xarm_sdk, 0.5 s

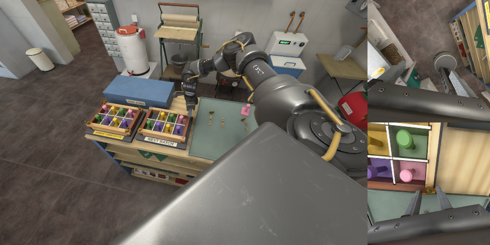R 558 -415 950, 0 0 -100, 86 -52 0, 37. L 414 480 1359, 0 0 -100, 0 -100 0, 110. Base. Head -36 53. Camera 110 -44 1606, 49 -36 -80, -59 -81 0
right.set_servo_cartesian([558.4, -414.8, 950.4, 179.9, -0.2, 58.9])
right.set_gripper_position(288)
left.set_servo_cartesian([414.2, 480.5, 1359.2, -180.0, 0.0, 0.0])
left.set_gripper_position(850)
base.move(0.0, 0.0, 0.0)
head.move(-36.1, 52.8)

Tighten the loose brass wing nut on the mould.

right.set_servo_cartesian([559.2, -414.0, 950.0, 179.8, -0.1, 119.1])
left.set_servo_cartesian([414.2, 480.7, 1358.7, -180.0, 0.0, 0.0])
